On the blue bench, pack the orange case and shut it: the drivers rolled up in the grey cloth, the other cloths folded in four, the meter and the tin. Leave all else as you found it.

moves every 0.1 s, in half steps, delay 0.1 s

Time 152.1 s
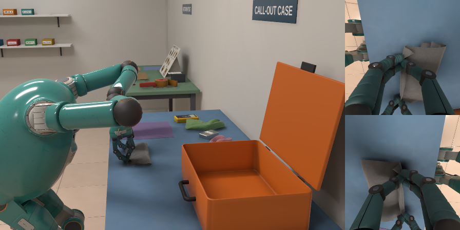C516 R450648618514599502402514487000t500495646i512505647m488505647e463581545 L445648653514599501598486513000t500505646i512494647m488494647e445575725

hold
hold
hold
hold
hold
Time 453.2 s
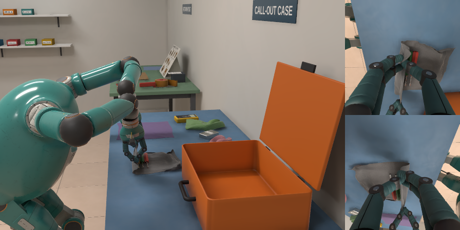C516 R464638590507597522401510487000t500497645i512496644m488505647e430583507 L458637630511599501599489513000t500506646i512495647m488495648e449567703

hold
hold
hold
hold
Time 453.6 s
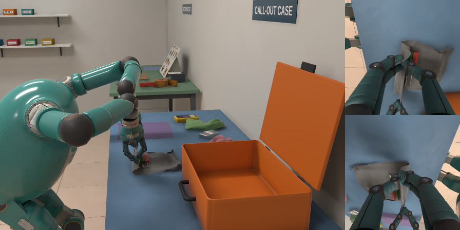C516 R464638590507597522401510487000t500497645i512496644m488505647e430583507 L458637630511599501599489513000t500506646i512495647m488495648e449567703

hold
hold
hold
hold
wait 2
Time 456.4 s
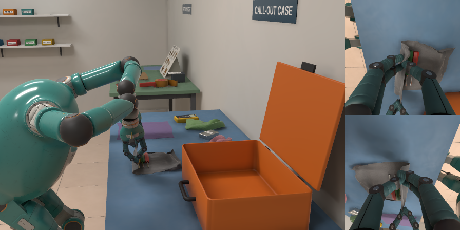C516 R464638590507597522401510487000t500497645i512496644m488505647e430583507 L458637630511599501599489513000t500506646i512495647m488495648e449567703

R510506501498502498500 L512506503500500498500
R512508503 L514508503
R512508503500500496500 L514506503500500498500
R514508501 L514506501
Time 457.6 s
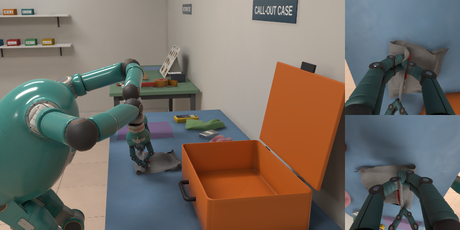C516 R471643591512597522402515487000t500497645i512496644m488505647e433587509 L465642631515599502598485513000t500506646i512495647m488495648e450570703

R510512501 L508512502
R504508500
L502502500
hold
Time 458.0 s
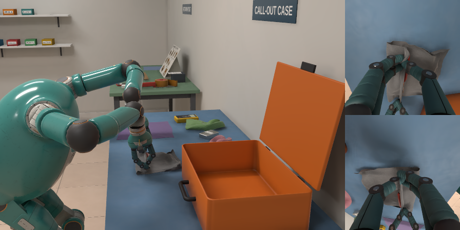C516 R472646591514596522402517487000t500497645i512496644m488505647e434588509 L467644631517599502598483513000t500506646i512495647m488495648e451571703

hold
hold
hold
hold
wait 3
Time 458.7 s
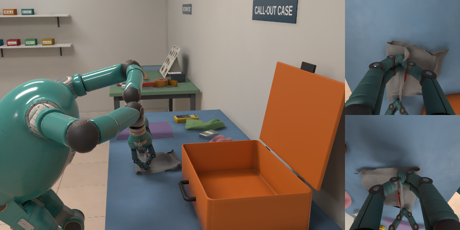C516 R472646591514596522402517487000t500497645i512496644m488505647e434588509 L467644631517599502598483513000t500506646i512495647m488495648e451571703

R502500500i500487492 L502500500m500519490
R504500500t500515490i500495495m500485491 L504500500t500484490i500511493m500512493
R506500502t500496498i500512501m500503497 L506500502t500502497i500496498m500496498
R506500502t500481501i500521502m500516499 L508500502t500516499i500484499m500484499
R506498500t500477502i500521503m500518500 L508500502t500519500i500482500m500482500
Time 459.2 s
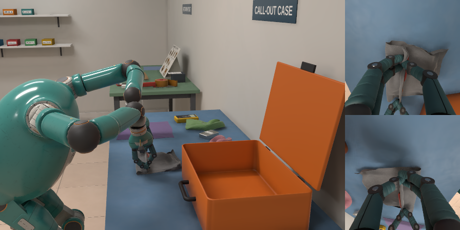C516 R473646591514596522402517487000t500497643i512500643m488507646e434589509 L468644631517599502598483513000t500507645i512493646m488494646e451571703

R508496500t500478503i500524503m500517501 L506498500t500517501m500484501
R508494500t500491500i500515501 L506494500t500508500i500493500m500492500e498492494
R506492500t500498500i500511500m500506500 L506490500t500502500i500498500
R506488500t500501500i500502500m500501500 L506488500
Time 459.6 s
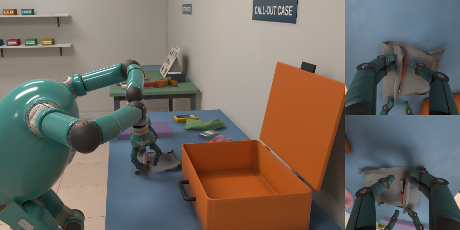C516 R475645591514597522402517487033t500474645i512525646m488525647e435589510 L470643632517599502598483513031t500525645i512477646m488477647e451571703

R506484502i500498500m500498500 L506484500
R504490502t500501500i500496500m500497500 L506488500
Lm500501500
R500500500 L500500500
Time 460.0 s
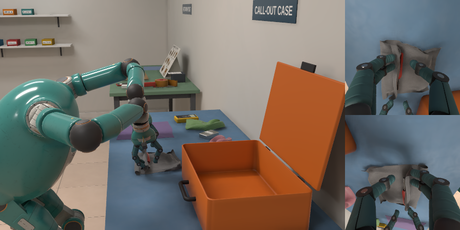C516 R476642591514596522402517487032t500475645i512524646m488524647e436589510 L471641632517599502598483513031t500525645i512477646m488476646e450569703

hold
R500498500
R510488503498504504500 L508490502500500504500
R520474507493510510500e533498522 L518480503500500508500
R523468509491512511500 L522474503499500510500
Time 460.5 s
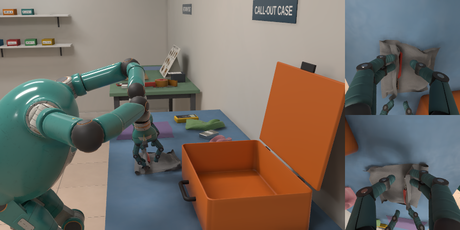C516 R477641592512597521402515489031t500476645i512523646m488523646e437589511 L472639632515599502598485513030t500525645i512477646m488477646e450569704

R523466509491512511500 L524474503499500510500
R527478512491514510500 L530484504499500510500
R537494516492514508500 L538498506500500508500
R541504518490514505500 L542504509500500506500
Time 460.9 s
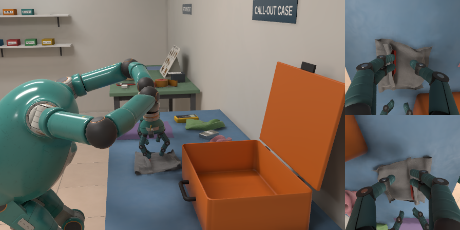C516 R483635594506599513400506499031t500476645i512523646m488523646e446589519 L478635633507600501599493513030t500525645i512477646m488477646e450570703

R541504518490516503500 L542504507500500504500
R541502518490516503500 L542504507500500504500
R541502516492516506500 L542504507500500506500
R541502516492516506500 L544504509500500506500
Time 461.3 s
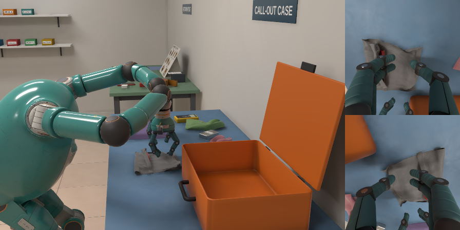C516 R492636598503600505401502510031t500476645i512523646m488523646e454591529 L487636634503600501599497513030t500525645i512477646m488477646e451573701

R539502516492514504500 L540504506500500504500
R525502512494508502500 L526502506
hold
hold
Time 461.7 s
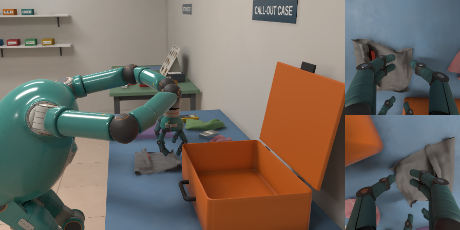C516 R499637601500600500402500518031t500476645i512523646m488523646e460592537 L494637636500600501599500513030t500525645i512477646m488477646e452575698

R500498500
R498500500 L498500500
R482502495500492500500 L480502493
R465504486500484500500 L459504486
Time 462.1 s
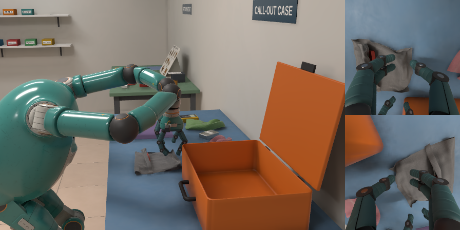C516 R498637601500600500401500517031t500476645i512523646m488523646e460592537 L493637635501600501599499513030t500525645i512477646m488477646e452575698

R455506481500480500500 L449504483
R453506481500480502500 L449504483
R453506483500480502500 L449504483498498502500e498490506
R455506483500480500500 L449504483e498490502
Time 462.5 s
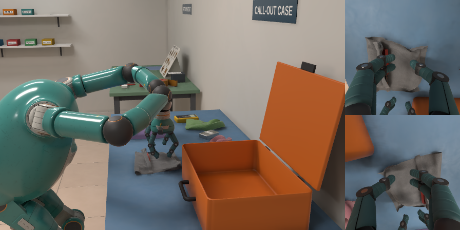C516 R488638597500600500400500502031t500476645i512523646m488523646e456592531 L482638632501600501599499513030t500525645i512477646m488477646e452574700

R455506483500480500500 L449506483e498492500
R455508483500480502500 L451508483
R471508490500486502500 L467506488
R486514497 L482510495
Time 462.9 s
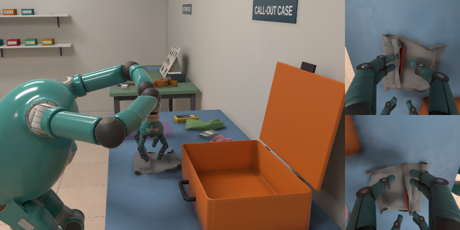C516 R479639593501600500401501488031t500476645i512523646m488523646e451591525 L472639628500600500599500514030t500525645i512477646m488477646e451572700

R494516500 L492512500
R494516498 L494514500
R492516498 L494514498
R492516500 L494512498
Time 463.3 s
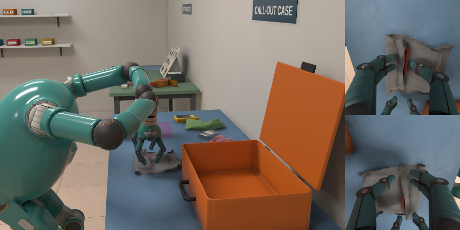C516 R477642593500600500401500487031t500476645i512523646m488523646e450592523 L469642628500600500599500514030t500525645i512477646m488477646e452573700

R494516500 L494512500
R496516500 L494512502
R504510500 L504508502
R514504501 L516504503
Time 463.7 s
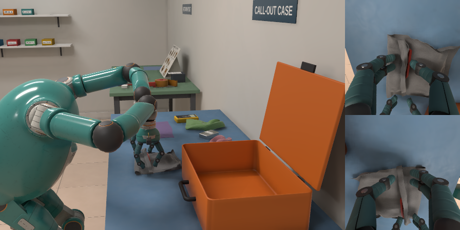C516 R476646593500600500401500487031t500476645i512523646m488523646e449593523 L468644628500600500599500514030t500525645i512477646m488477646e452574700

R520502503 L522502503
R522500503 L522500503
R522500503 L520498503
R522500503 L520500501
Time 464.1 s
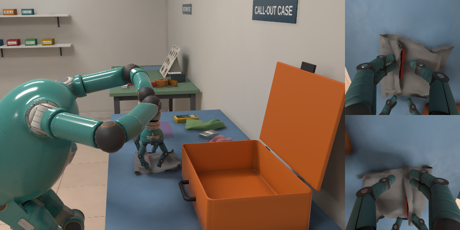C516 R480646593500600500401500487031t500476645i512523646m488523646e451594524 L473644628500600500599500514030t500525645i512477646m488477646e452575700

R522500503 L522500501
R522500503 L522500503
R522500503 L520500503
R520500503 L520500503
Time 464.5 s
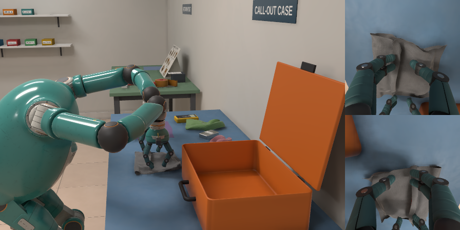C516 R485646594500600500401500487031t500476645i512523646m488523646e453595526 L477644629500600500599500514030t500525645i512477646m488477646e452576699

R518502501 L518502503
R516502501 L514504501
R516502503 L512504501
R514504503 L514504503
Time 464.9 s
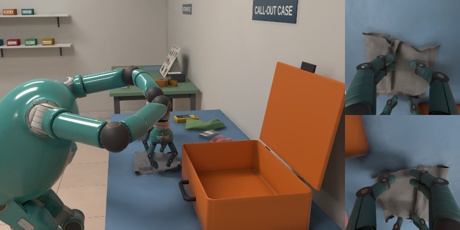C516 R489646594500600500401500487031t500476645i512523646m488523646e454596528 L481645629500600500599500514030t500525645i512477646m488477646e453577698

R514504501 L514504503
R516502501500502500500 L514504503
R516492507500512500500 L520496505
R515480513500524498500e509486513 L525486510
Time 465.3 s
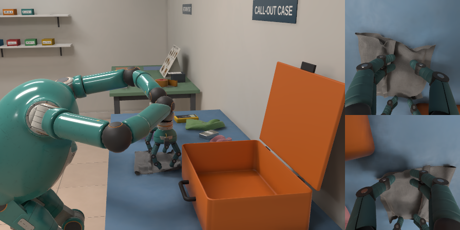C516 R492647595500600500401500489031t500476645i512523646m488523646e455596530 L484646630500600500599500514030t500525645i512477646m488477646e453578697

R515472515500532498500 L529478512
R515472513500532500500 L529480512
R510484509500520500500 L518488507
R502494502 L506496502
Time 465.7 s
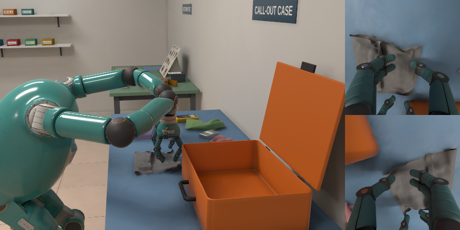C516 R495641598500600500401500510031t500476645i512523646m488523646e458594533 L490642632500600500599500514030t500525645i512477646m488477646e453578697

hold
R500500500
hold
R490500503500496500500 L504500502
R465500510500488500500 L510500509
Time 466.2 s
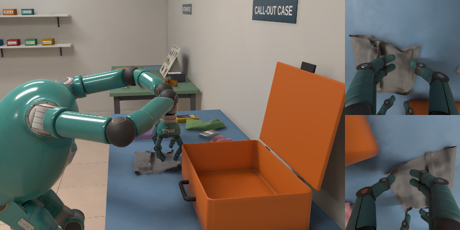C516 R495641598500600500401500511031t500476645i512523646m488523646e458594534 L491641632500600500599500514030t500525645i512477646m488477646e453577697

R445500515500480500500 L515500513
R441498516500478500500 L517500513500502500500
R441498516500478502500 L517500513
R441500516500478502500 L517500513
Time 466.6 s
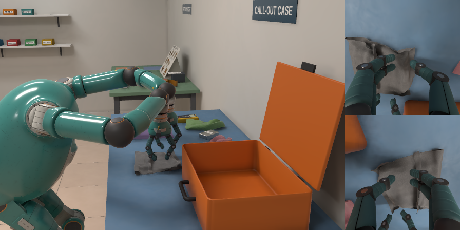C516 R485641601501600500400501499031t500476645i512523646m488523646e457594532 L494641635500600500599500513030t500525645i512477646m488477646e453578697

R451502513500482502500 L515500511
R472508506
R486514501 L504502500
R490518499
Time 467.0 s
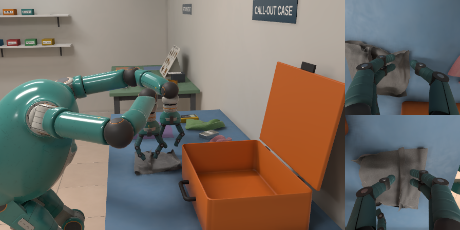C516 R475642604500600500401500486031t500476645i512523646m488523646e456594532 L496641637500600500599500513030t500525645i512477646m488477646e453578698

R492518500 L502500500
R492516502 L502498500
R496512502
R508508502 L502500500
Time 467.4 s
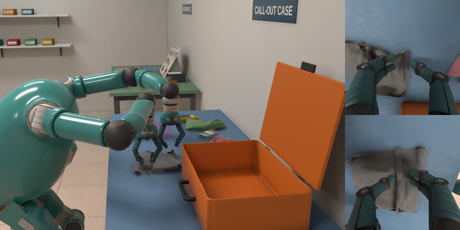C516 R473645604500600500401500487031t500476645i512523646m488523646e456596531 L497641637500600500599500513030t500525645i512477646m488477646e453578697

R518504503
R520500501
R520500501
R518500503 L502500500
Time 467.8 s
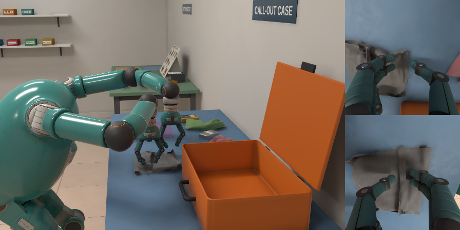C516 R476646604499600500401499487031t500476645i512523646m488523646e457596532 L497641637500600500599500513030t500525645i512477646m488477646e453579697

R518500503
R518500503
R520500503
R520500503
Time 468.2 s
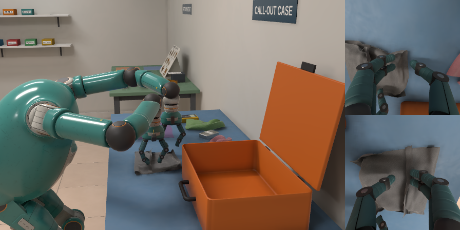C516 R480646605499600500401499487031t500476645i512523646m488523646e458597534 L498641637500600500599500513030t500525645i512477646m488477646e453579697

R518502501
R518504501
R520504499
R520504499
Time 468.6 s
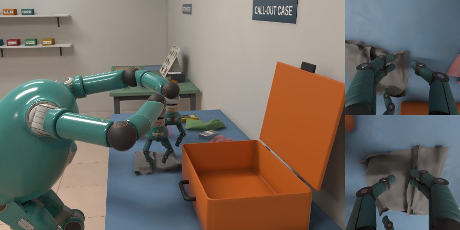C516 R484647605499600500401499487031t500476645i512523646m488523646e459597535 L498641637500600500599500513030t500525645i512477646m488477646e453579697

R518504499
R518506499
R522502497500506500500 L500502500
R530494494500516500500 L502504498
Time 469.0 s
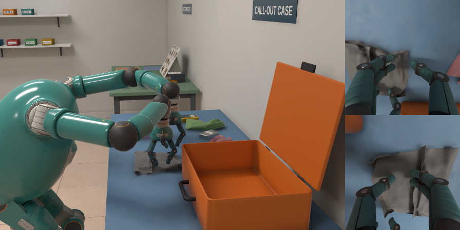C516 R488648605499600500401499487031t500476645i512523646m488523646e459598536 L498641637500600500599500513030t500525645i512477646m488477646e453579697

R535488492500524498500 L500508498
R537486492500526498500 L500508498
R537486492500528500500 L500508500
R537488492500528500500 L500508500
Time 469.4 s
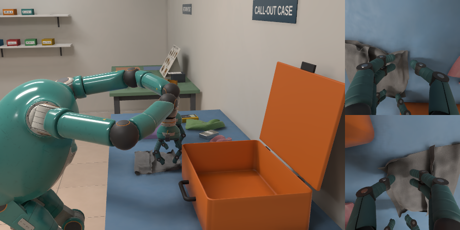C516 R496646603500600500400500502031t500476645i512523646m488523646e460597538 L498643636500600500599500513030t500525645i512477646m488477646e453579697

R528490494500522500500 L500506500
R514494497
R502498500500502498500
R500500500
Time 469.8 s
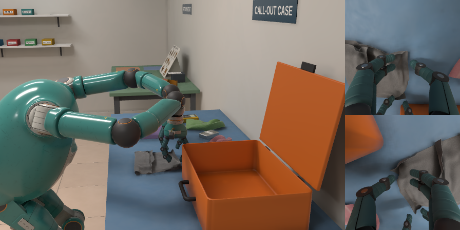C516 R502644602499600500402499518031t500476645i512523646m488523646e461596540 L498644636500600500599500513030t500525645i512477646m488477646e453580697

hold
hold
R500508502 L500508498
R500516504 L500516498
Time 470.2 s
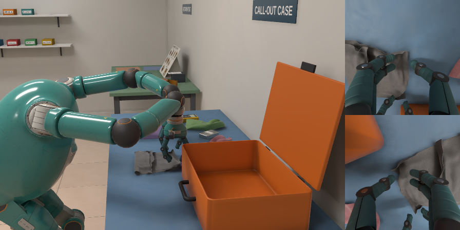C516 R502644602500600500402500518031t500476645i512523646m488523646e461596539 L498644636500600500599500513030t500525645i512477646m488477646e453580697

R500520504 L500518498
R502518502 L500518498
R502516504 L500518498
R502516504500502500500 L500516498
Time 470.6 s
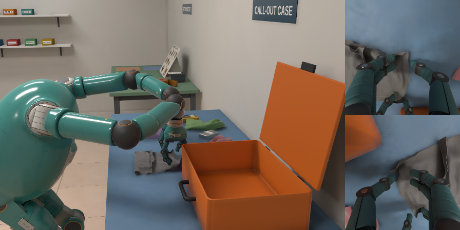C516 R502648603500600500402500518031t500476645i512523646m488523646e461598540 L498647636500600500599500513030t500525645i512477646m488477646e454582696

R500510502 L500508498
hold
L500500500
hold
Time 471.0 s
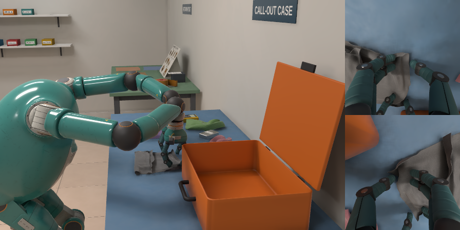C516 R502650603500600500402500518031t500476645i512523646m488523646e461599540 L498650636500600500599500513030t500525645i512477646m488477646e454583696

hold
R500502500 L500502500
R500504500 L500504500
R500504500 L500504500
R500504500 L500504500
R500504500 L500506500
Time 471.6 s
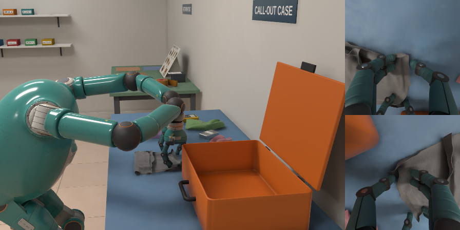C516 R502650603500600500402500518031t500476645i512523646m488523646e461599540 L498650636500600500599500513030t500525645i512477646m488477646e454583696

R500504500 L500506500
R500504500 L500506500
R500504500
Lm500499500
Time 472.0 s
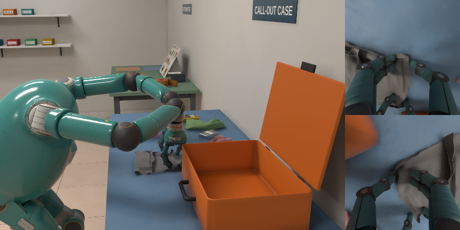C516 R502651603500600500402500518030t500476645i512523646m488523646e461600540 L498651636500600500599500513030t500525645i512477646m488478646e454584696

Li500500501
hold
Lm500499501
Rt500504500i500497500m500497500 Lt500496500i500503501m500503501
R502504500t500505500i500496500m500496500 Lt500495500i500504500m500504500
Lt500495500i500505500m500505500
Rt500505500i500496500m500496500 Lt500495500i500505500m500505500
R500506500t500505500i500496500m500496500 Lt500495500m500505500
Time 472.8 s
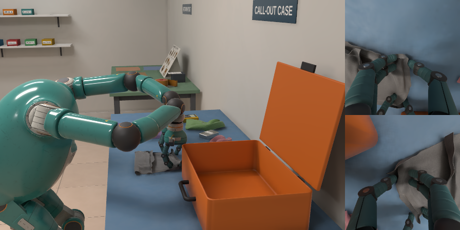C516 R502651603500600500402500518023t500480645i512520646m488520646e461600540 L497651635500600500599500513022t500520645i512481646m488480647e454584696

Rt500505500i500496500 Lt500495500i500504500m500505500
Rt500505500i500496500m500496500 Lt500495500i500504500m500505500
Rt500505500i500496500 Lt500495500m500504500
Rt500505500i500496500m500496500 Lt500495500i500503501m500504500
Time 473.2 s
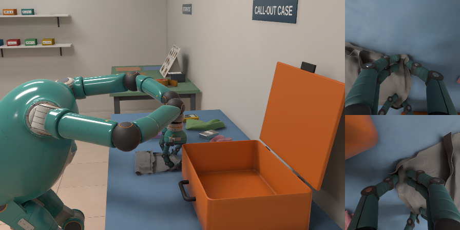C516 R502651603500600500402500518015t500484645i512516646m488516646e461600540 L498651635500600500599500513011t500515645i512486646m488486646e454584696

Rt500505500i500496500m500496500 Lt500495500i500503501m500504500
Rt500505500i500496500 Lt500495500i500504500m500504500
Rt500505500i500496500m500496500 Lt500495500i500504500m500505500
Rt500505500i500496500m500496500 Lt500495500i500504500m500505500
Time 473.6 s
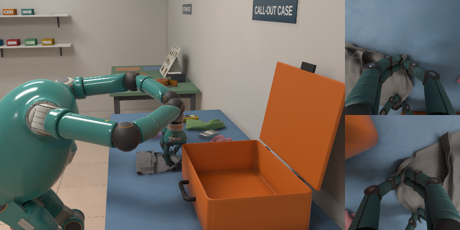C516 R502651603501600500402500518005t500490645i512512646m488512646e461600540 L498651635500600500599500513002t500509645i512490646m488490646e454584696

Rt500505500i500496500 L500508500t500495500i500504501m500505500
Rt500505500i500496500m500496500 Lt500495500i500504501m500505500
Rt500505500i500496500m500496500 L498506500i500505500m500506500
Ri500495500m500495500 Lt500499499i500506499m500506499
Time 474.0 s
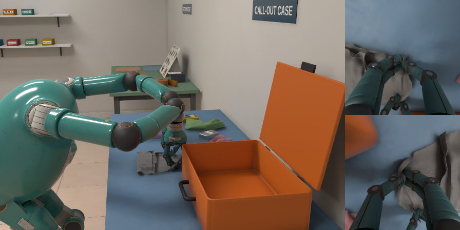C516 R502651603501600500402501518000t500494646i512509647m488509646e461600540 L498650635501600500599499513000t500506646i512493647m488494647e454584696

R500506500i500494500m500494500 Lt500493497i500505498m500505498
Rt500501499i500493499 Lt500484492i500511495m500511494
R500506498t500503499i500495499m500497499 L502506500t500477488i500516492m500516492
Rt500512495i500492496m500492496 Lt500475486i500518491m500518490
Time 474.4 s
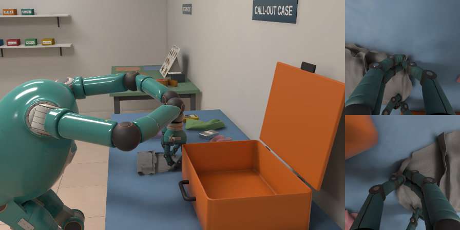C516 R502651603500600500402500518000t500494647i512507648m488507648e461600540 L497650635500600500599500513000t500506647i512495647m488495647e454584696

Rt500520490i500486493m500486493
Rt500525485i500482490m500481490 L500506502i500517491
hold
Rt500524486
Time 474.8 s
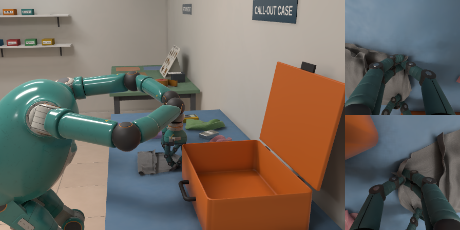C516 R502651603500600500402500518000t500495646i512506647m488507647e461600540 L498650635500600500599500513000t500504646i512495647m488495647e454584696

L500508500
hold
hold
L500506502
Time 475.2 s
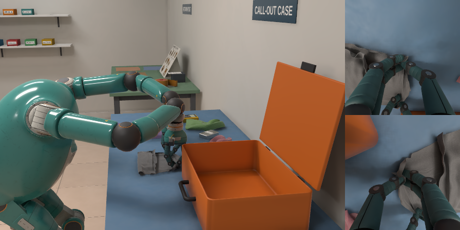C516 R502651603500600500402500518000t500495646i512506647m488507647e461600540 L498650635500600500599500513000t500504646i512495647m488495647e454584696

R500506500
hold
hold
L500508500
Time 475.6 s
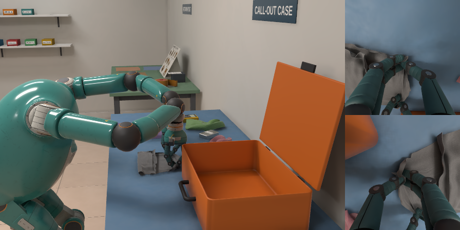C516 R502651603500600500402500518000t500495646i512506647m488507647e461600540 L497650635500600500599500513000t500504646i512495647m488495647e454584696

hold
hold
L500506502
hold
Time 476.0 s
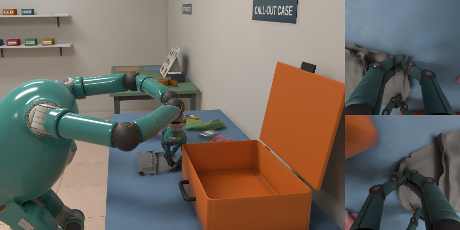C516 R502651603500600500402500518000t500495646i512506647m488507647e461600540 L497650635500600500599500513000t500504646i512495647m488495647e454584696

hold
R498498498502498502500 L498498500
R496488496502496502500 L498490502
R498480496502496500500 L496484502
